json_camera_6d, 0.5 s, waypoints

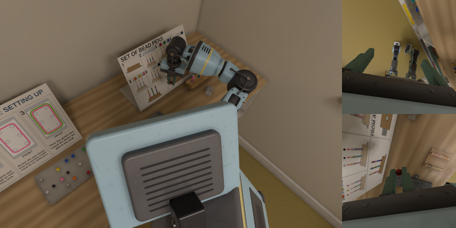R 2 -159 1066, -9 55 83, 96 28 -8, 14. L -183 427 538, -8 54 84, 5 -83 55, 110. Base. Camera 1741, 8 -55 -83
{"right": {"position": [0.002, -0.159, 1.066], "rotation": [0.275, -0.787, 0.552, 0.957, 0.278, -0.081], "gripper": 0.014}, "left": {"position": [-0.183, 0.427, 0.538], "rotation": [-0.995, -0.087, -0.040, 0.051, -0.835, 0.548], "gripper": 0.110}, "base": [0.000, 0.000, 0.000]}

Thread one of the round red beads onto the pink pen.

{"right": {"position": [0.130, -0.254, 1.125], "rotation": [0.277, -0.789, 0.548, 0.957, 0.278, -0.083], "gripper": 0.000}, "left": {"position": [-0.183, 0.427, 0.538], "rotation": [-0.995, -0.086, -0.040, 0.051, -0.834, 0.549], "gripper": 0.110}, "base": [0.000, 0.000, 0.000]}
